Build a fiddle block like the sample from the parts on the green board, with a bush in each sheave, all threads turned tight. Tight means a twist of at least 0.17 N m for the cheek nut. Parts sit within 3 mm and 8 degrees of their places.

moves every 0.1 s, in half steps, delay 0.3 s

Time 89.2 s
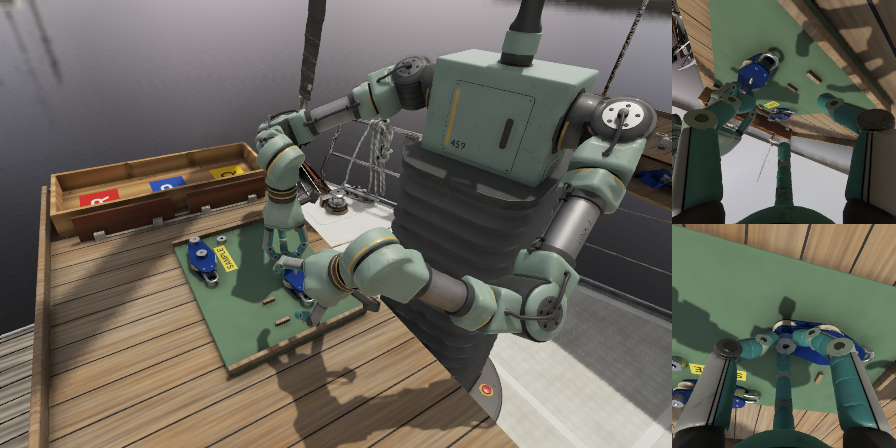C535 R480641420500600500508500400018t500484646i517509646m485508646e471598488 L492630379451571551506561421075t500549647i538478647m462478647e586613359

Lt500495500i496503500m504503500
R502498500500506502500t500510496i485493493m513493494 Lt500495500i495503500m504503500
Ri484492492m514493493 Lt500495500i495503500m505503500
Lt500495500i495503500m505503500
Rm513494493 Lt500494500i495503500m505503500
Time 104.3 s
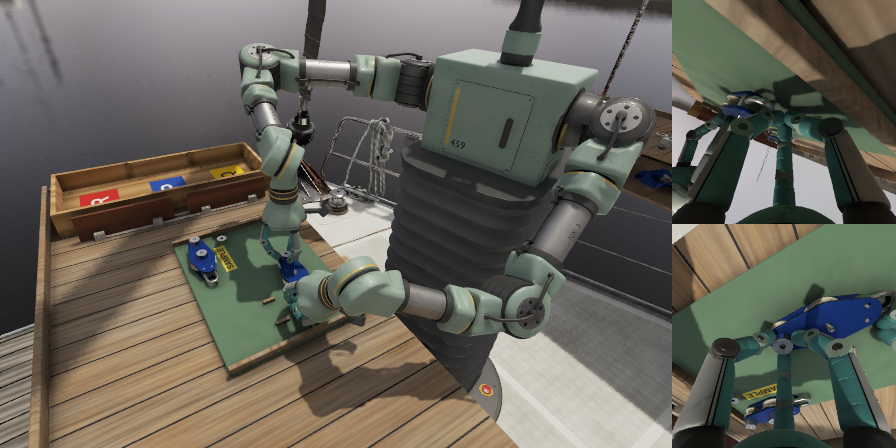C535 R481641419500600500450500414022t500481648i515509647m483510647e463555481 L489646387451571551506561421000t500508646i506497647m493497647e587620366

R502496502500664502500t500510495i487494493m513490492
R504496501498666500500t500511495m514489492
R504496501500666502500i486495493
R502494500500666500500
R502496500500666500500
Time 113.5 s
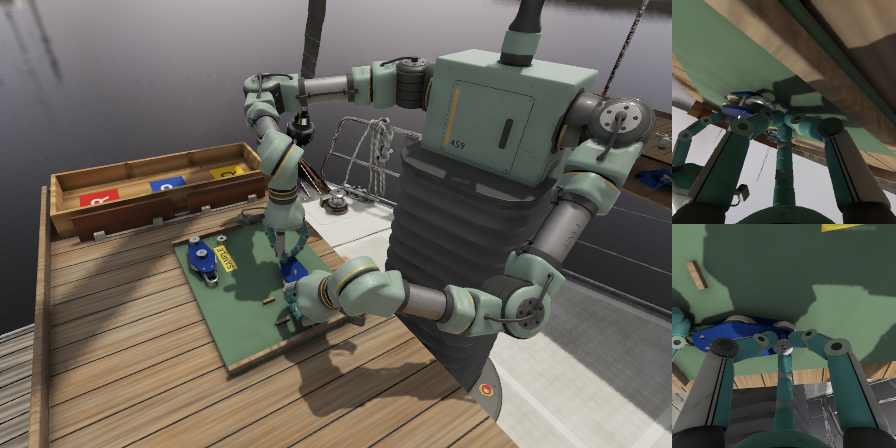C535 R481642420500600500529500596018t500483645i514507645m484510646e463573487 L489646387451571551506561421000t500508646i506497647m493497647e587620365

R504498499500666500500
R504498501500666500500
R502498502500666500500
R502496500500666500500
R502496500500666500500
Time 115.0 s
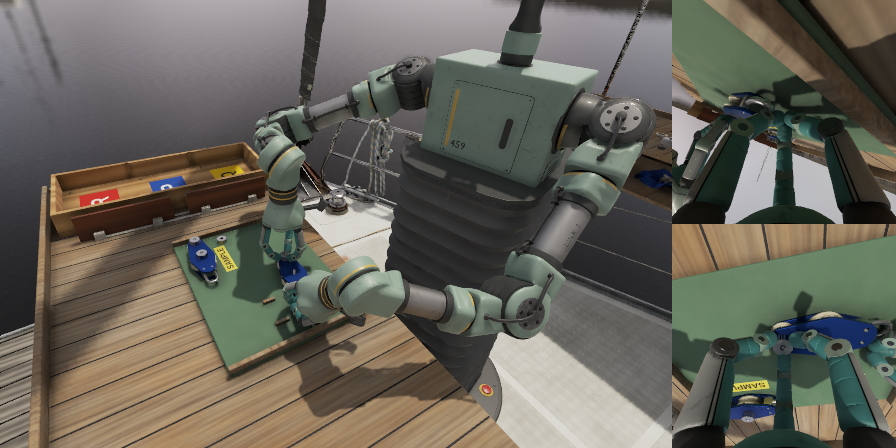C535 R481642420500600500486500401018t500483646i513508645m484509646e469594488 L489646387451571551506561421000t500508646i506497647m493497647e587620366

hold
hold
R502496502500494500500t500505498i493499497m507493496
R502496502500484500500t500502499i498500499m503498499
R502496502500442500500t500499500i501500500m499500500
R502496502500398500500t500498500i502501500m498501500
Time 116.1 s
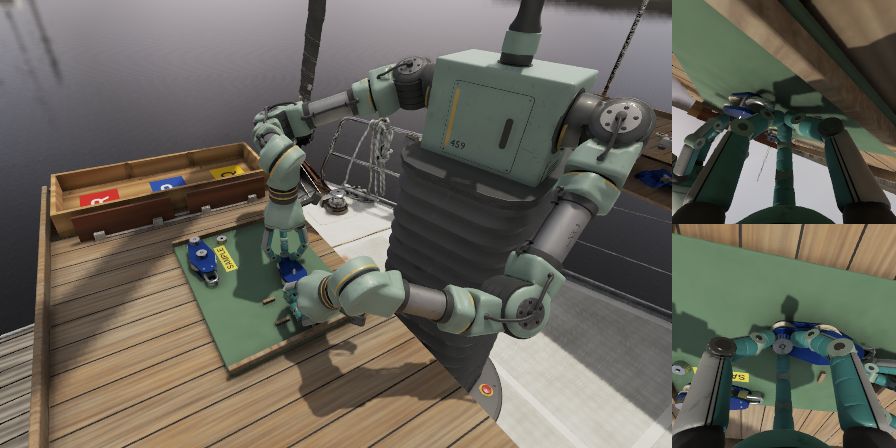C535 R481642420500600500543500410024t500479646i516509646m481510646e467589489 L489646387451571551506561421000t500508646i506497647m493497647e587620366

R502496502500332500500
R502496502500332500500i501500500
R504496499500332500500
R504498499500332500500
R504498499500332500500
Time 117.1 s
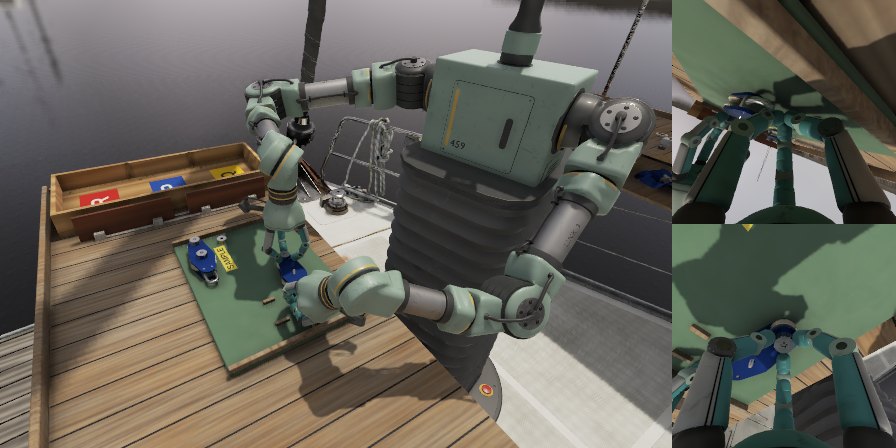C535 R480642420500600500556500583025t500480646i517510646m481510646e464575488 L489646387451571551506561421000t500508646i506497647m493497647e587620366

R504496499498332500500
R504496501498330500500
R504496499500330500500
R504496501500330500500
R504496499500332500500 Lm505503497
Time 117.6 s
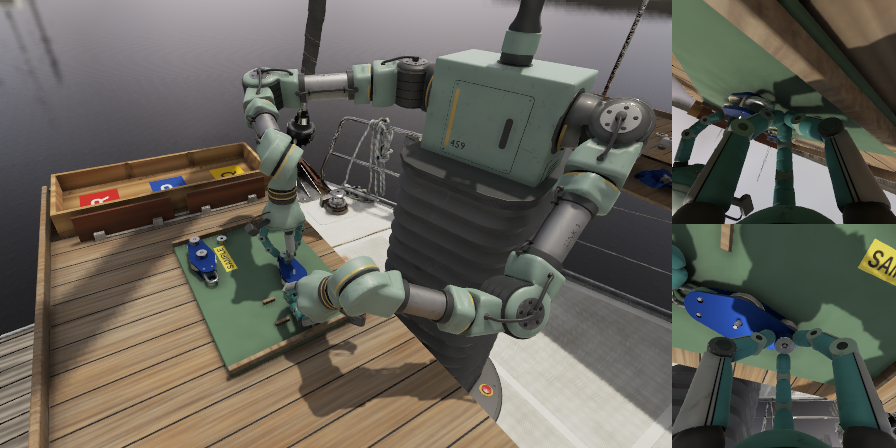C535 R480642420500600500442500581025t500480646i517510645m481510646e463566486 L489646387451571551506561421000t500508646i506497647m493497647e587620365

R502498500500332500500
R502498502500340500500
R502498502500382500500
R502496502500430500500
hold
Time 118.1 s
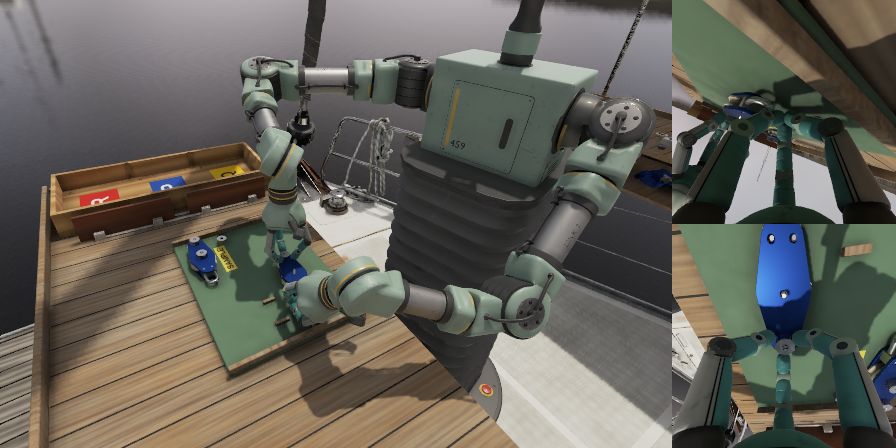C535 R481642420500600500401500484025t500480646i517510645m481510646e462560484 L489646387451571551506561421000t500508646i506497647m493497646e587620366

hold
Ri500500501
hold
Rt500503500i499499501m504499500
R504498499500502500500t500504501i497498501m504498500
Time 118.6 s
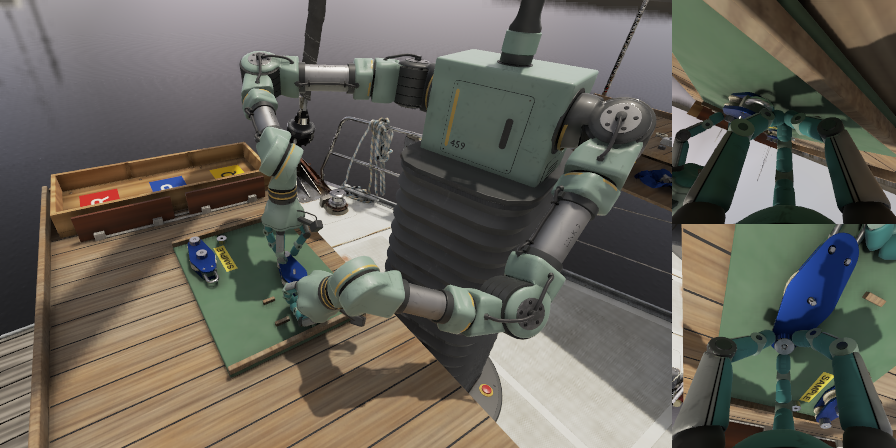C535 R480642420500600500411500455025t500480646i517510645m481510646e462558483 L489646387451571551507561421000t500508646i506497647m493497646e587620366

R504498499500504500500m504498500
R504498499500508500500t500504500i501500500m500501500
R502498500500512500500t500510494i486492492m515492492
R502498500500522502500t500520488i474485482m527485482
R502496500498536502500t500522486i470483478m531481477
R502496500500560502500t500522486i470485478m530481477
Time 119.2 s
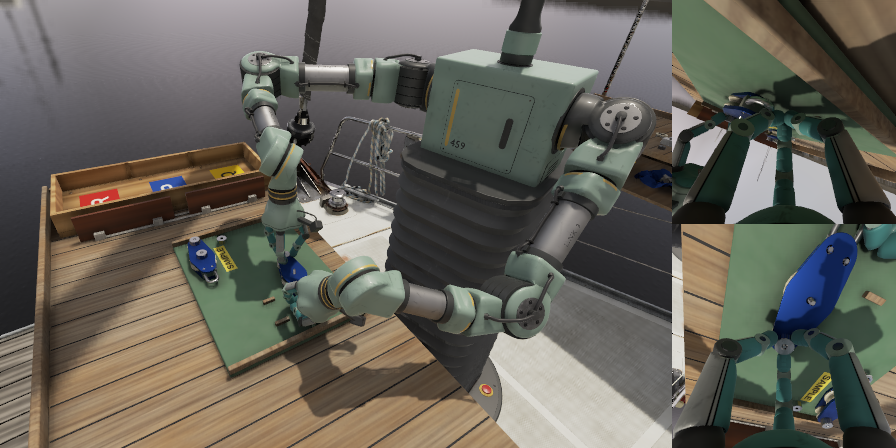C535 R481642420500600500409500458020t500484647i516509646m483510647e462558483 L489646387451571551506561421000t500508646i506497647m493497646e587620366

R504494501500584500500t500523486i469486477m531481476
R502496502500602500500
R502496502500610500500m531480476
R502496502498612500500
R502496502500614500500
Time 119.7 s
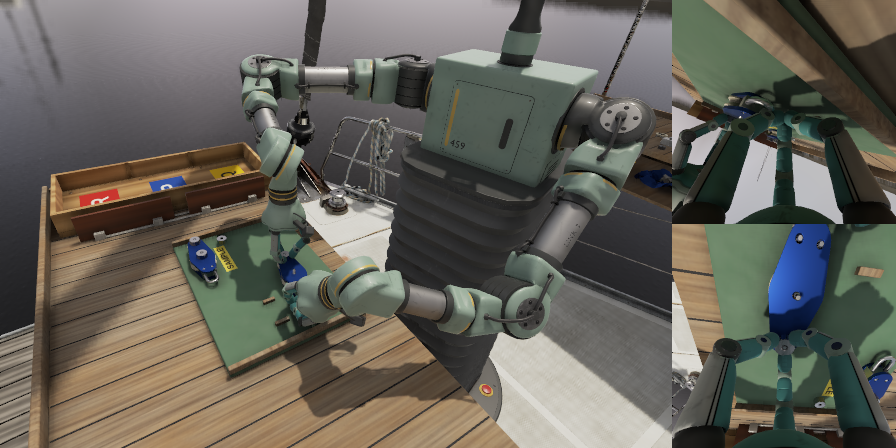C535 R481642420500600500400500496016t500485645i515506645m485510646e462561484 L489646387451571551506561421000t500508646i506497647m493497646e587620366

R504494499500614500500i468487477
R504494499500614500500
R504494499500614500500
R504496501500614500500
R502496500500614500500
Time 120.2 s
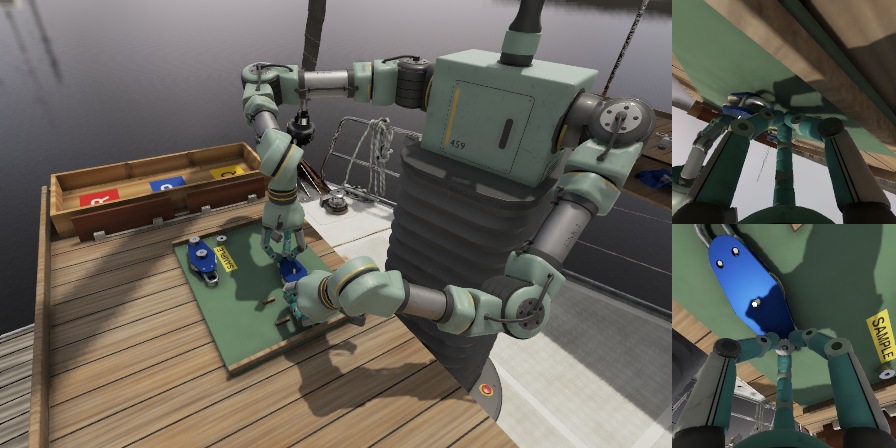C535 R480642420500600500419500559016t500485645i515507645m485510646e463565485 L489646387451571551506561421000t500508646i506497647m493497646e587620366

R502496500500612502500i468488477m531479475
R502496500500612502500
R504496499500612502500
R504496499500614500500e502520502
R504496499498612500500
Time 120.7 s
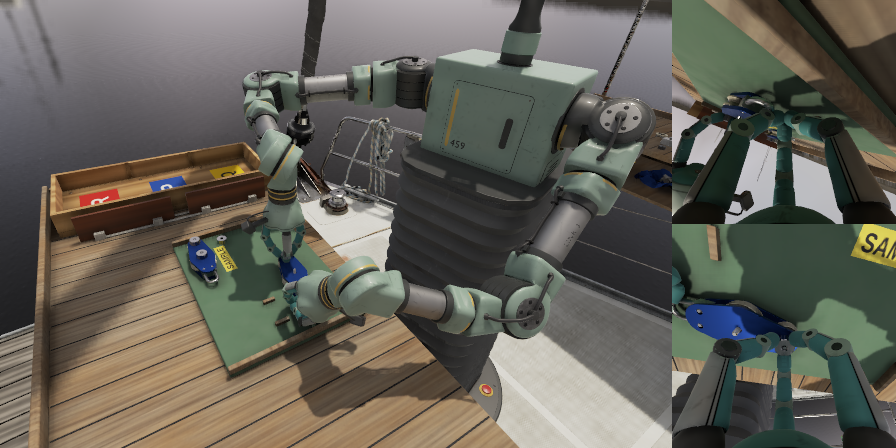C535 R480642420500600500481500598016t500485645i514507645m484509646e463569487 L489646387451571551506561421000t500508646i506497647m493497646e587620365

R504496499498600500500
R504496499500586500500
R502496500500574500500
R502496500500568500500
R502496500500566502500 Li496503497
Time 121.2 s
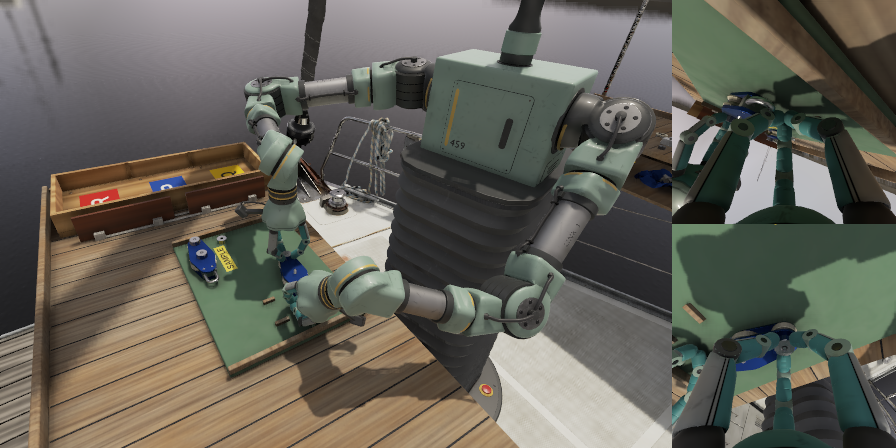C535 R481642420500600500555500584016t500485645i514508645m484509646e463574488 L489646387451571551506561421000t500508646i506497647m493497646e587620365

R502496500500566502500
R504496499500566500500
R504496499500566500500
R502496500500566500500i467489477m530479475
R502496500500566500500
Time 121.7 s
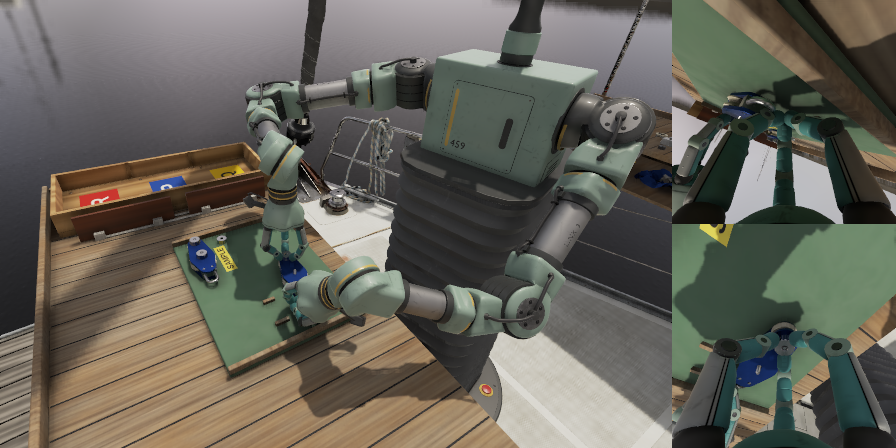C535 R480642420500600500585500552016t500485645i514507645m485510646e464577488 L489646387451571551507561421000t500508646i506497646m493497646e587620365

R502496500500566500500i467491477m530477474
R502496500500566502500
R502496500500566502500
R504496499500566500500i466492477m529476475
R502496500500566500500
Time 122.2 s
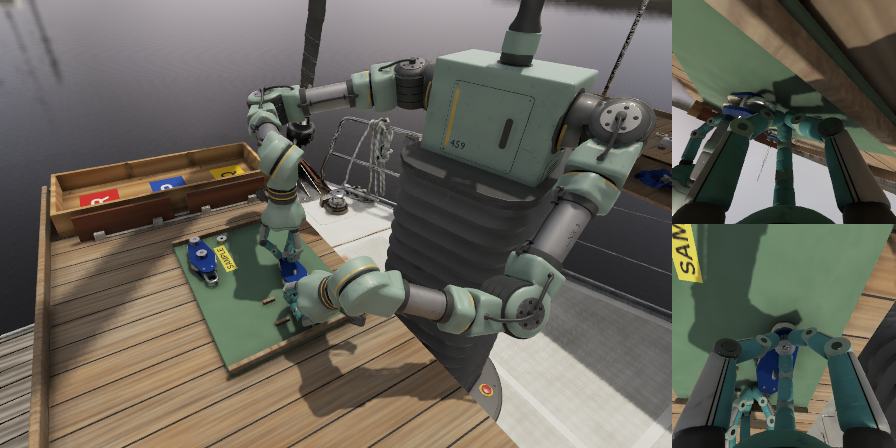C535 R480642420500600500599500512016t500486645i515506645m486511646e465580488 L489646387451571551506561421000t500508646i506497646m493497646e587620365

R502496500500566500500t500521487i465495478m527473475
R502496500500554500500i464496478m526471474
R502498500500500500500i464497478m524470475
hold
Ri464499478m524469475
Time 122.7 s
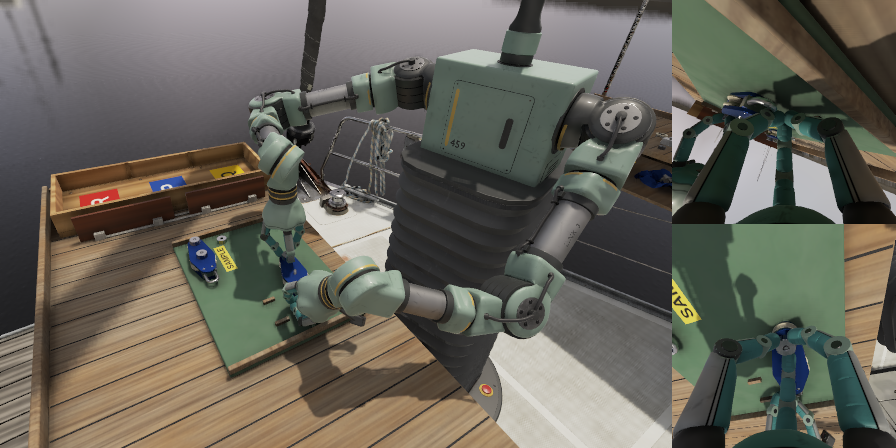C535 R481642420500600500596500474017t500486645i516504645m488515646e465582489 L489646387451571551506561421000t500508646i506497646m493497646e587620365

hold
hold
Rt501520488i466496479m526472475
Rt500510495i482497491m515488491
R502494500500502502500t500499500i500499500m501500500
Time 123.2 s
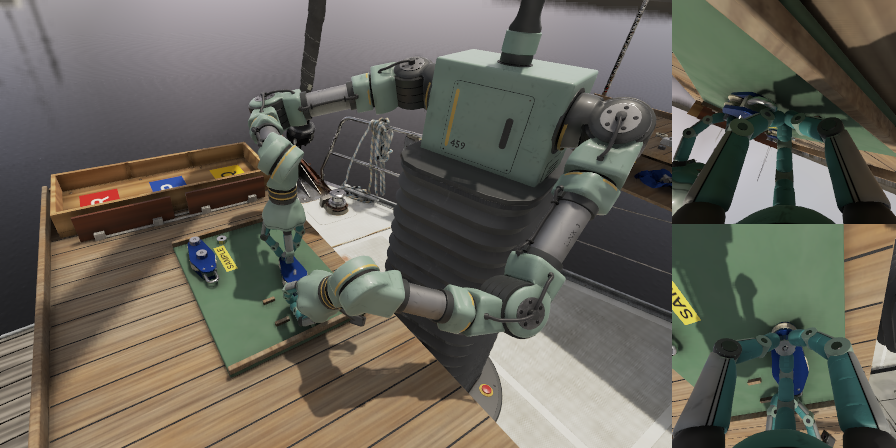C535 R481642420501600500598499478016t500486645i515506645m486512646e465582489 L489646387451571551506561421000t500508646i506497646m493497646e587620365

Rt500498500i501501500m499501500
R504490499500500500500t500497500i502502500m497501500
R504474499t500498500i502502500 Li497503498
R504458499m498500500
R504460501i501501500m499500500 Lm504503498
Rt500497500i501502500m499499500
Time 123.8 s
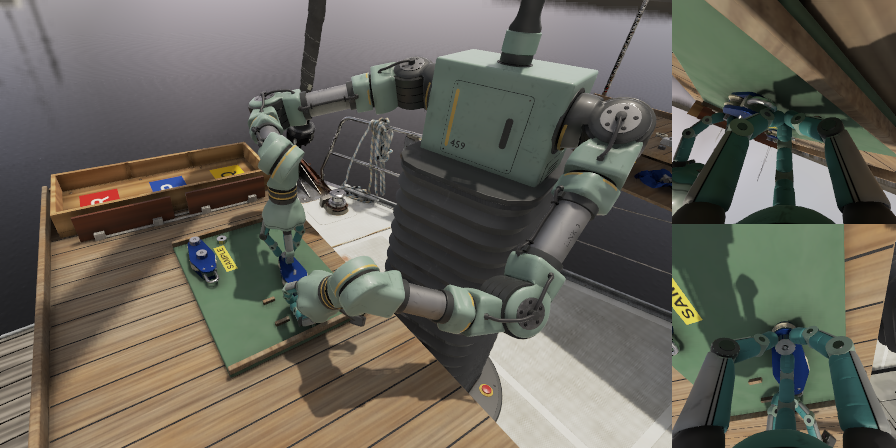C535 R481641420500600500597500477023t500483645i518506646m484514646e465582489 L489646387451571551507561421000t500508646i506497646m493497646e587620365

R504488501t500496501i501503500m498498500
Rt500496501i501503500
hold
Rm499499500
Ri500501500
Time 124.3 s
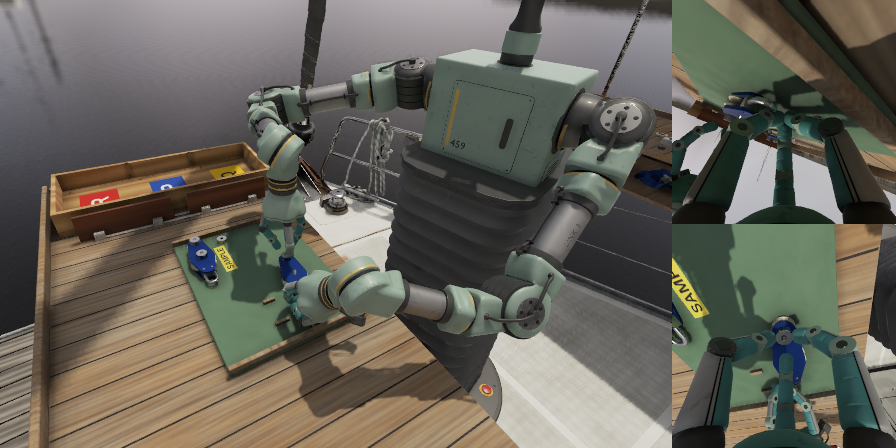C535 R481636420501600500597499478027t500480645i520509646m482513646e465579489 L489646387451571551507561421000t500508646i506497646m493497647e587620365

hold
Rt500499500
R502498500
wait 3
R487492508500488500500t500495500i504503500m495503500
R472486516500474502500t500487500i512507500m488507500
R449482528500446502500t500487500
R434484534500422502500
R429488537500402500500m496502500
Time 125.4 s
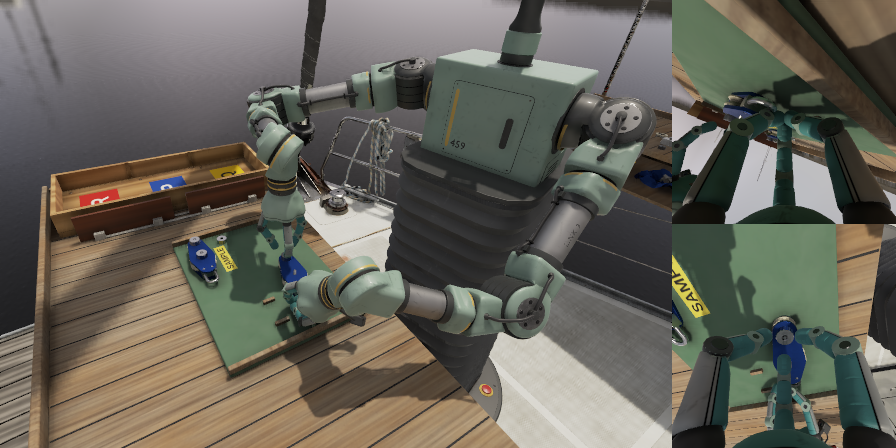C535 R479636421501600500598499482039t500472646i523513646m476514646e464578489 L489646387451571551506561421000t500508646i506497646m493497647e587620365

R427492537500392500500
R430494534500386500500
R434494532500384500500
R436496532500382500500
R436496532498382500500
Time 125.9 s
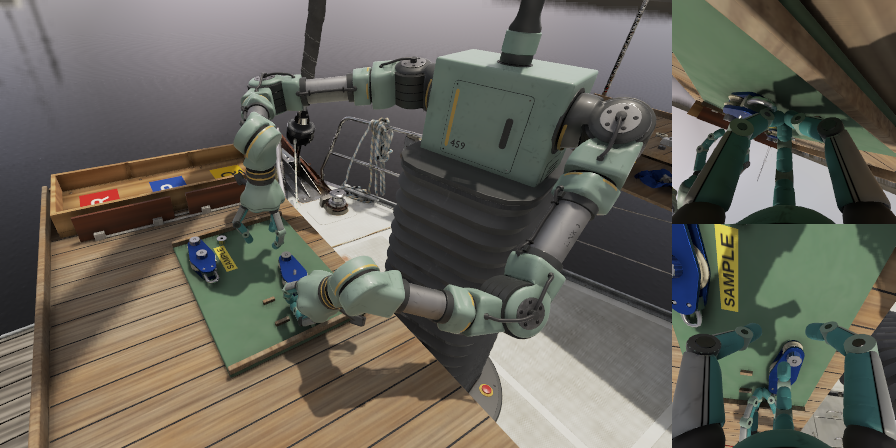C535 R466634427500600500591500541057t500463646i532518646m468518646e464571497 L489646387451571551507561421000t500508646i506497646m493497647e587620365

R436498532498382502500
R436500534498382502500
R434504534500382502500
R432508534500382502500
R430518534500386502500
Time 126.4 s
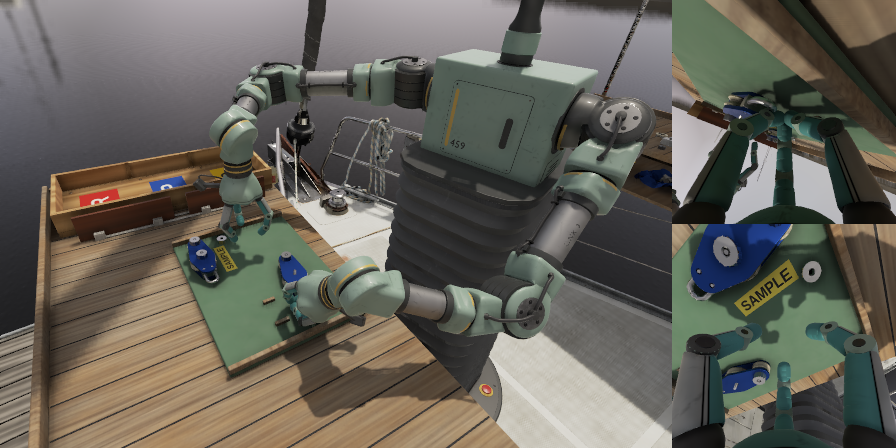C535 R454634432500600500544500590057t500463646i532518646m468518646e464567502 L489646387451571551507561421000t500508646i506497646m493497647e587620365

R432528534500392502500
R445538528500416500500
R462544520500442500500
R481534511500468500500
R495520505
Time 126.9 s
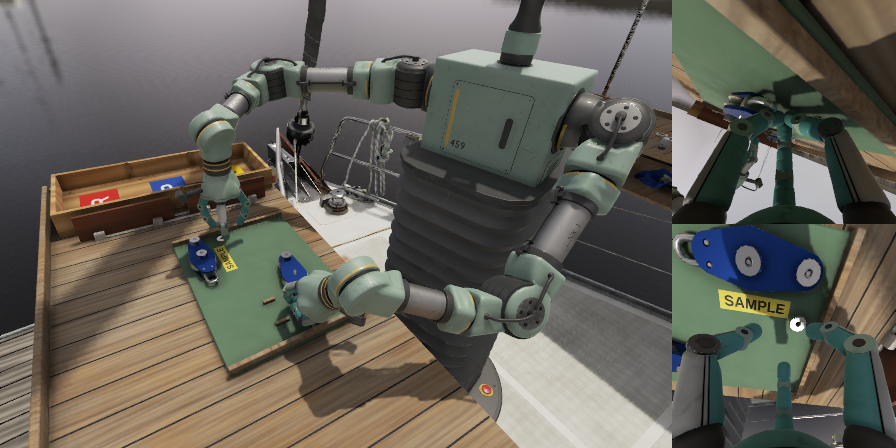C535 R441638439500600500471500596057t500463646i532518646m468518646e464565504 L489646387451571551507561421000t500508646i506497646m493497647e587620365

hold
hold
hold
Rt500503500i497499500m503498500
R502500502t500504500i496498500m504498500
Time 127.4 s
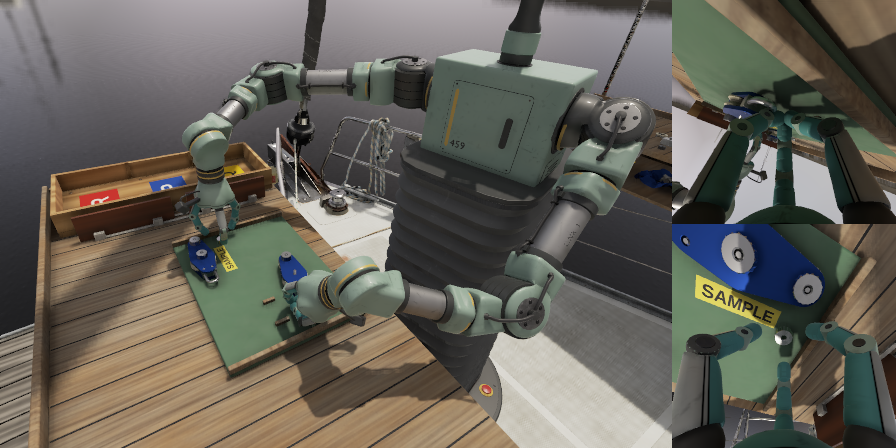C535 R437643441500600500453500588057t500463646i532518646m468518646e464567504 L489646387451571551507561421000t500508646i506497646m493497647e587620365

R504506501t500504500m504498500
R504510501t500504500i497498500m504498500
R504512501t500504500i497498500m504498500
R504512499t500504500i497498500m504498500
R502514502t500504500i497498500m504498500
R502514500t500504500i497498500m504498500
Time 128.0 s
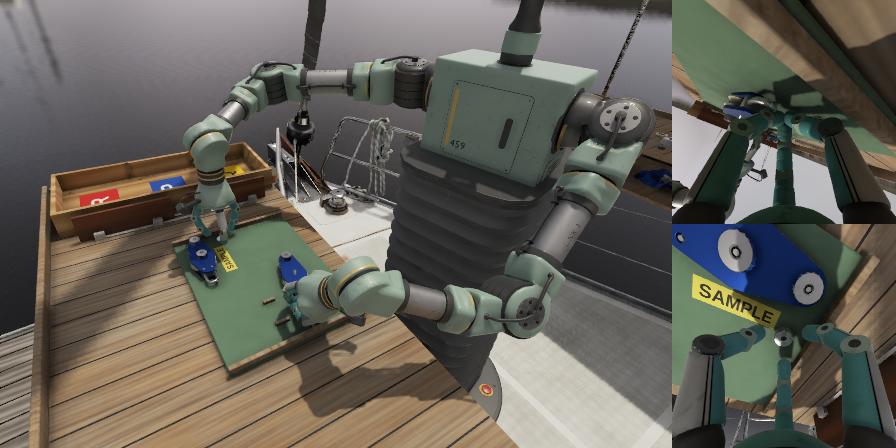C535 R437645441500600500453500588046t500469646i527516646m473516646e464568504 L489646387451571551507561421000t500508646i506497646m493497647e587620365

R502510500t500504500i497498500m504498500 Lm505503498
R504506499500500502500t500504500i497498500m504497500
Rt500504500i497498500m504497500
Rt500504500i497498500m504497500 Lm505503497
Rt500504500i497498500m504498500
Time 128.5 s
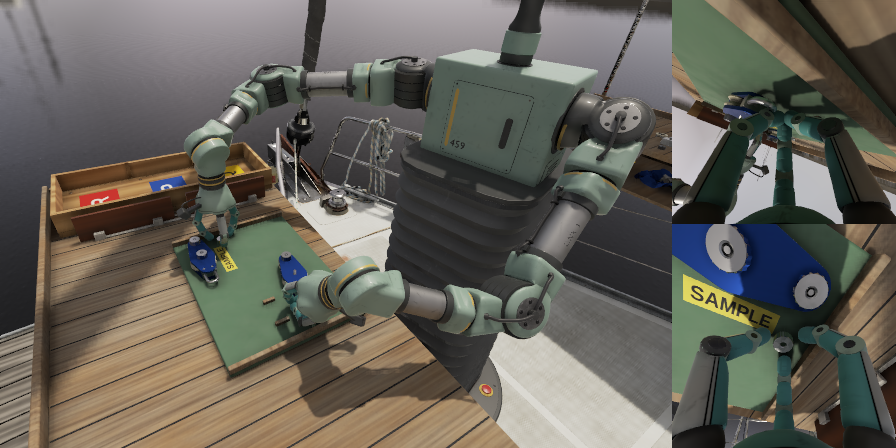C535 R437648441500600500453500588035t500475646i523513646m479513646e464569504 L489646387451571551507561421000t500508646i506497646m493497647e587620365

Rt500504500i497498500m504498500
Rt500504500i497498500m504498500
Rt500504500i497499500m504498500
Rt500499500i497499500m500499500
Ri497498501
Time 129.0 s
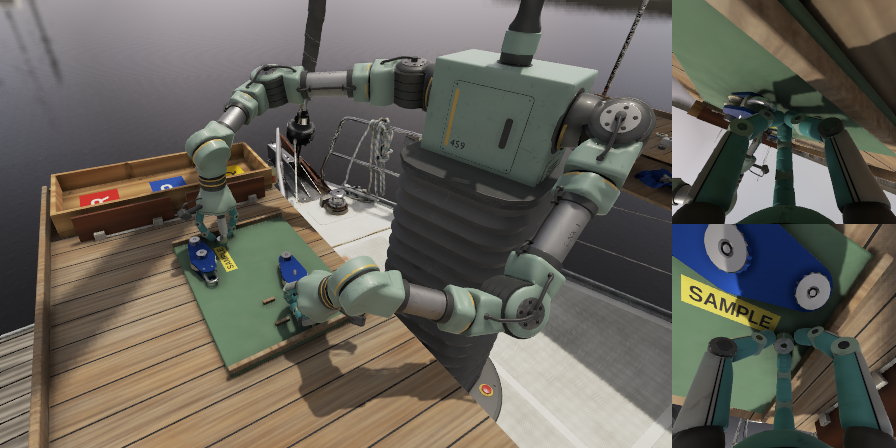C535 R437648441499600500453500588024t500480646i519511646m484510647e464569504 L489646387451571551507561421000t500508646i506497646m493497647e587620365

Rt500502500i499500500m503498499
Rt500508498i493496497m509495496
Rt500511496i489494494m514493493
Ri489494494
R504488499500498500500m512492494
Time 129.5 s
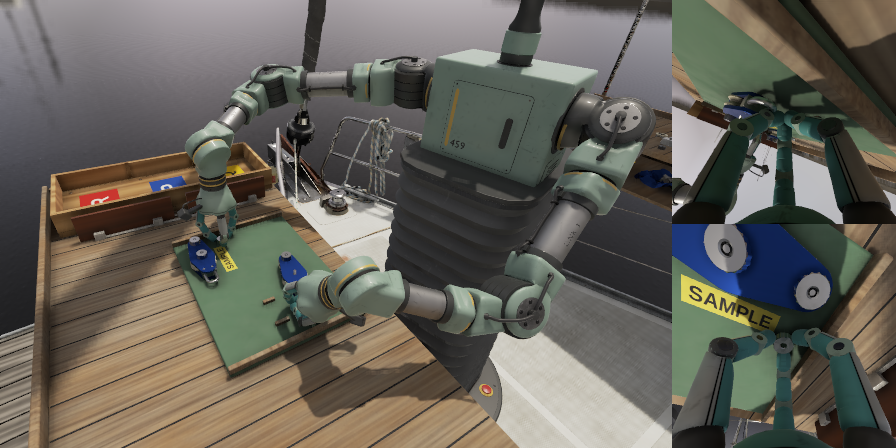C535 R437648441499600500453500588021t500481647i517509647m485509647e464569504 L489646387451571551507561421000t500508646i506497646m493497647e587620365

R506466499500490500500m511492494 Lm504503497
R511440494500474500500
R526414484500448500500
R546402471500424500500
R566410456500404500500
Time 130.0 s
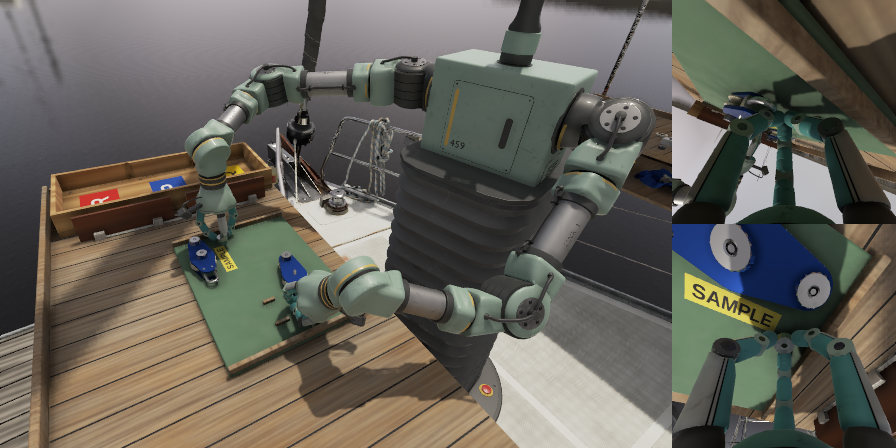C535 R437646441499600500451500587019t500483646i516509646m486509647e464569504 L489646387451571551507561421000t500508646i506497646m493497647e587620365

R581428448502394500500
R590452440502388500500t500510495i488494494m513491492
R594470438502386500500t500511494i487494493m515490491
R596484438500384498500t500513494i485493492m517490490
R596490438500384498500t500512494
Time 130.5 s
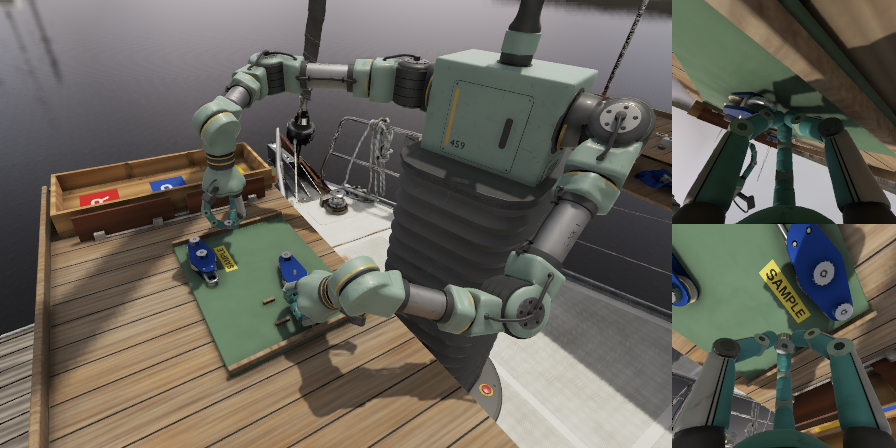C535 R448630433499600500410499544019t500483646i516509646m486509646e463560501 L489646387451571551506561421000t500508646i506497646m493497647e587620365

R596494438500384498500
R598498437500384500500
R600502435500386500500t500511495i487494493m515490491
R601510433500388500500t500508497i491496496m512492494
R603522432498394500500
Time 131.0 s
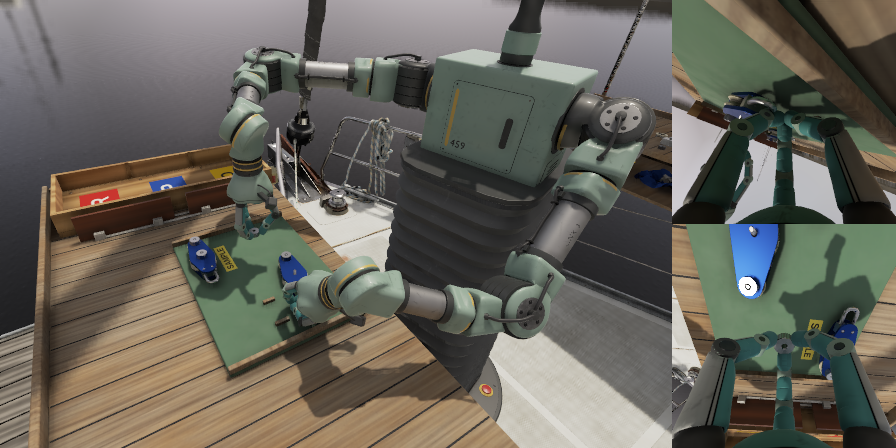C535 R466628421500600500405500469018t500483646i516509646m486509646e462557490 L489646387451571551507561421000t500508646i506497646m493497647e587620365

R598534437498408498500
R576546453500436498500t500509496
R550546469500462498500
R526534486
hold
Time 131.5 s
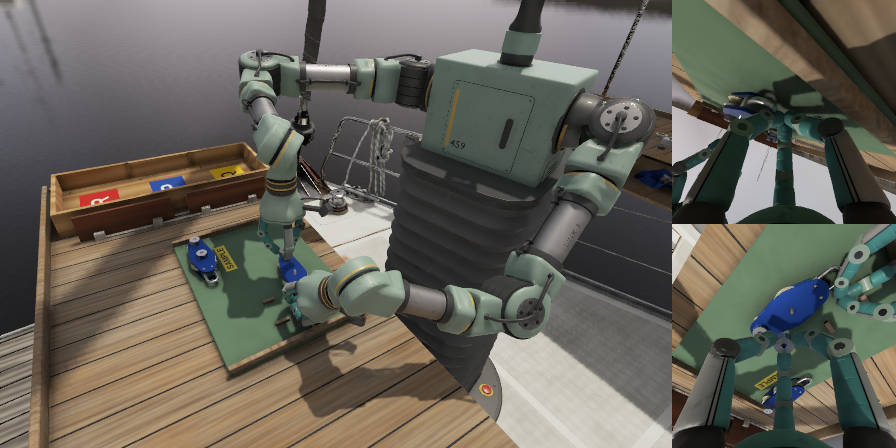C535 R484633408500600500444500417019t500483646i516509646m486509647e464557474 L489646387451571551506561421000t500508646i506497646m493497647e587620365

hold
hold
hold
R502498500500500502500
R502498500501500504500
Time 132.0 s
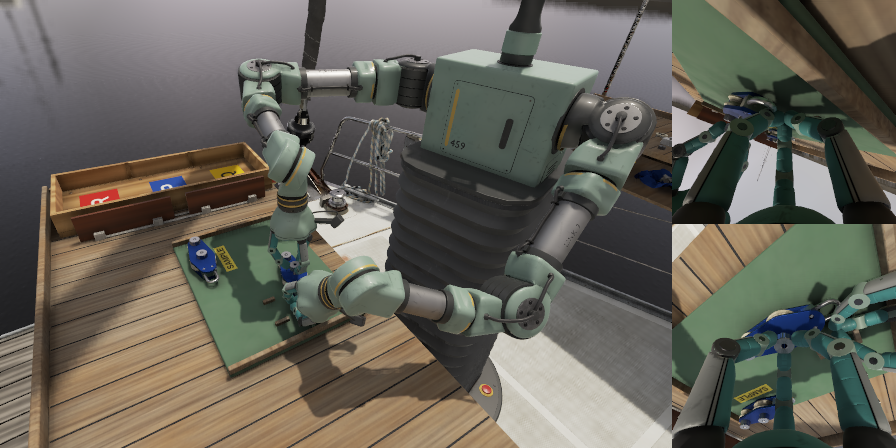C535 R487638407501600500451500413019t500483646i516509646m486509647e464560471 L489646387451571551507561421000t500508646i506497646m493497646e587620366

R502500500503500506500
R504502499
R504504499503500504500
R502504500
R502504502
R502504502
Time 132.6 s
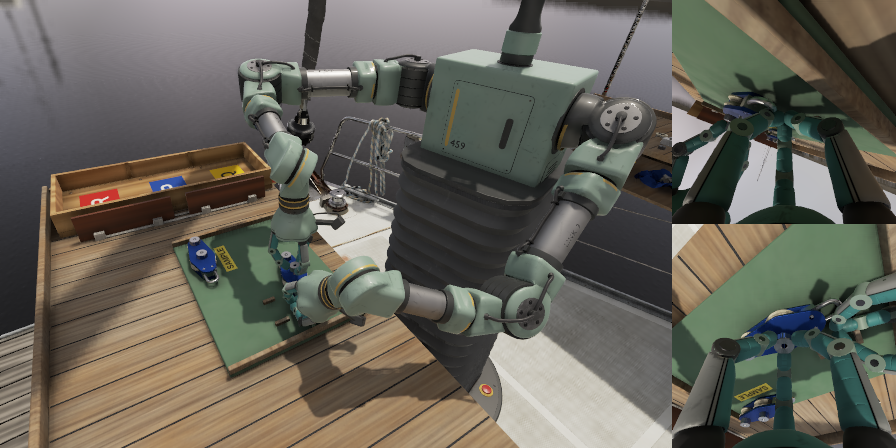C535 R487638406499600501451500413019t500483646i516509646m486509647e464560469 L489646387451571551507561421000t500508646i506497646m493497646e587620365

R502504502
R504506499
R504508499
R504508499
hold
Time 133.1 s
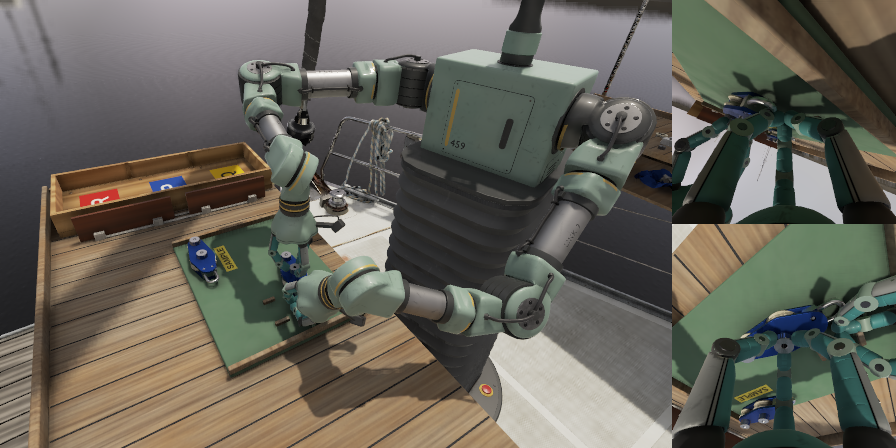C535 R487640407498600501451500413019t500483646i516509646m486509647e464560469 L489646387451571551507561421000t500508646i506497646m493497646e587620366

hold
R502500500498546498500t500511495i490495495m514491492
R502500500498594498500t500512494i488494494m516490490
R502500500496636499500t500513493i486494493m517489489
R502500500498654498500 Lm505503498
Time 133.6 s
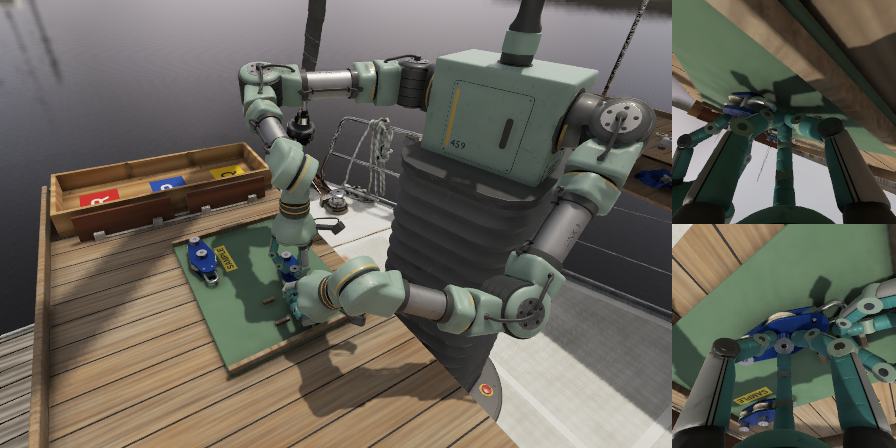C535 R487641407498600501448500414019t500483646i516509646m486509647e464561469 L489646387451571551506561421000t500508646i506497646m493497646e587620366

R502498500498660500500m516489490
R502498500498660500500
R502498500498662500500 Lm505503497
R502498500498660500500
R502498500500662500500
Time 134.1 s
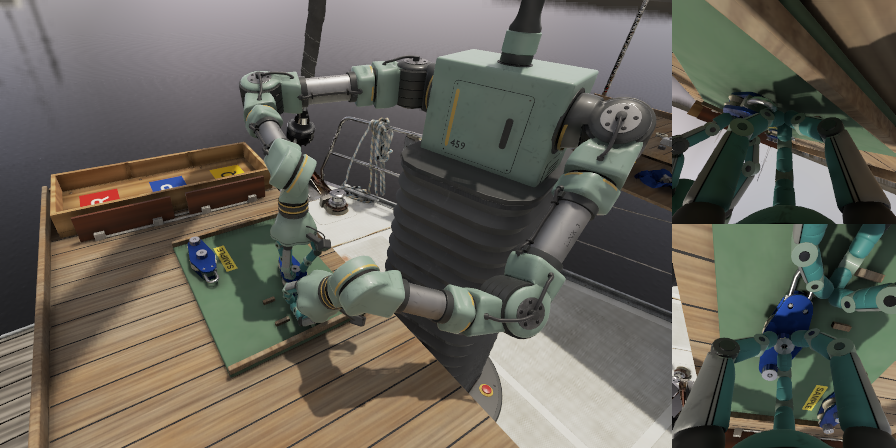C535 R487641407500600500400500492018t500483646i516509646m486509646e464567471 L489646387451571551506561421000t500508646i506497646m493497647e587620366

R502498500500660500500
R502498500500662500500
R502500500500660500500
R502498500500662500500e510550503
R502498500500660500500
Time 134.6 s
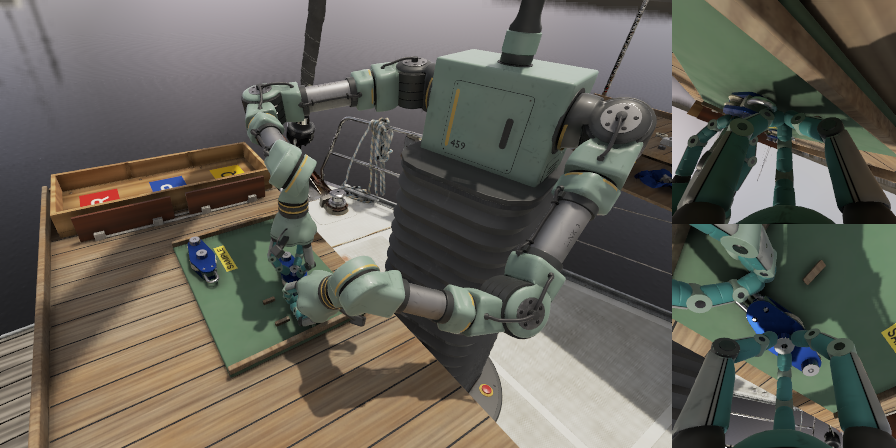C535 R487641407500600500435500576018t500483646i516509646m486509646e465573473 L489646387451571551507561421000t500508646i506497646m493497647e587620366

R502498500500660502500
R502498500500660502500
R502498500500662502500
R502498500498662500500
R502498502498662500500e518554499
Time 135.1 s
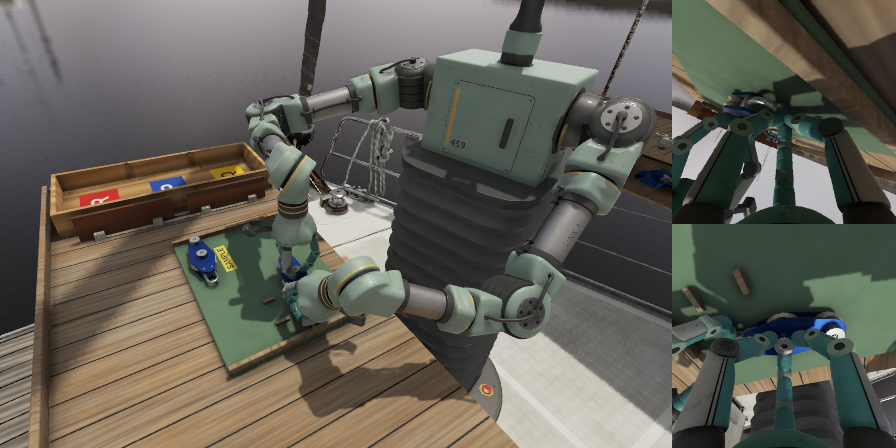C535 R487641406500600500544500590018t500483646i516509646m486509646e467583474 L489646387451571551507561421000t500508646i506497646m493497647e587620366

R502500502500660500500
R502500502500658500500e517542493
R502498502500656500500e509522495
R502498502500654500500e505508493
R502498502500652500500e502504498
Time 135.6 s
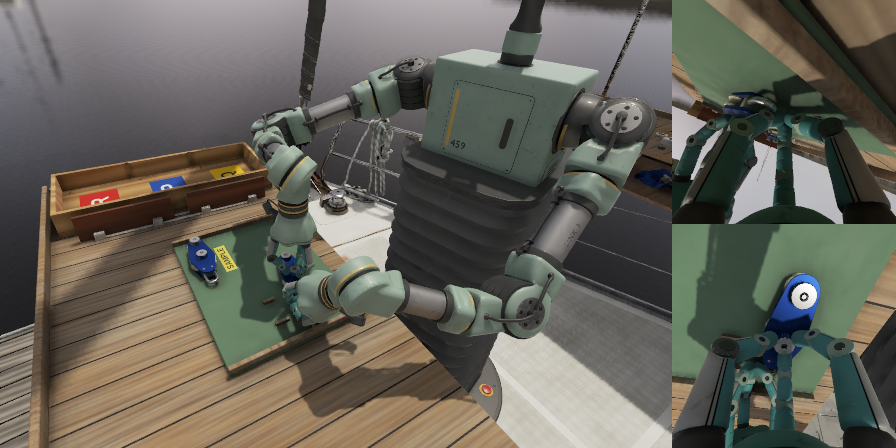C535 R487641406500600500600500505018t500483646i516509646m486509646e470593474 L489646387451571551507561421000t500508646i506497646m493497647e587620366

R502498502500652500500e503504495
R504498501500654500500e503506495 Li498503498
R504498499500656500500
R504498499500656500500
R504498499500626500500
